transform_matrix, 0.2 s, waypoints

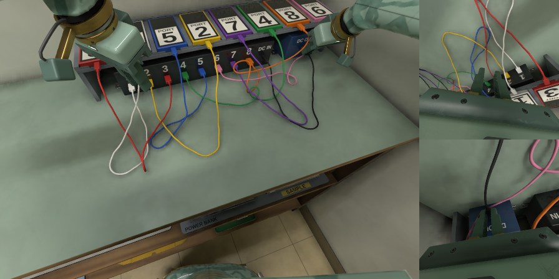R 745 -338 865, 56 16 -81, -27 96 0, 10. L 500 118 968, 21 -15 -97, 57 82 0, 21. Base. Head -3 57. Camera 195 -3 1224, 54 -3 -84, -5 -100 0
right matrix: -0.784 -0.270 0.559 0.745 -0.217 0.963 0.160 -0.338 -0.581 0.004 -0.814 0.865; gripper: 0.010
left matrix: -0.796 0.566 0.214 0.500 0.546 0.825 -0.147 0.118 -0.260 -0.001 -0.966 0.968; gripper: 0.021
base: 0.000 0.000 0.000
head: -0.049 0.999

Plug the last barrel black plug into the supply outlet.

right matrix: -0.779 -0.267 0.567 0.757 -0.215 0.964 0.158 -0.334 -0.589 0.002 -0.808 0.863; gripper: 0.000
left matrix: -0.794 0.568 0.219 0.502 0.545 0.823 -0.158 0.118 -0.270 -0.007 -0.963 0.967
head: -0.033 0.987
